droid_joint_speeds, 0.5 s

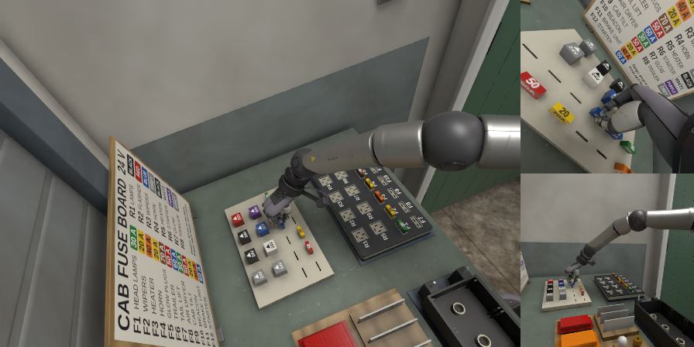R joints 95 33 -24 44 -105 40 93, 566 -495 44, 0 0 -100, 100 3 0, 0, tips 13 29 104, 14 47 105, 6 37 55, -8 35 49. Torso joints 825. Base. Camera 619 -99 737, -7 -64 -77, -93 32 -19

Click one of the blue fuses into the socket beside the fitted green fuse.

[0.62, -0.03, -0.10, 0.74, -0.02, -0.14, -0.36, 1.00, 0.000, 0.000, 0.000, 0.000, 0.000, 0.000, 0.000, 0.000, 0.000, 0.000, 0.000, 0.000, -0.002, 0.000, 0.000, 0.000]
